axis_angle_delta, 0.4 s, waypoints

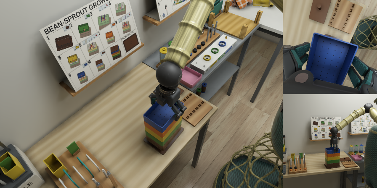R 603 137 1003, 6 -8 -99, -97 25 -8, 112. Base. Camera 399 642 1767, 34 -54 -77, -89 -45 -8

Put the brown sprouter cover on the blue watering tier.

position: 0.3 -0.9 5.1; rotation: 0.22 0.08 -0.97 2.3
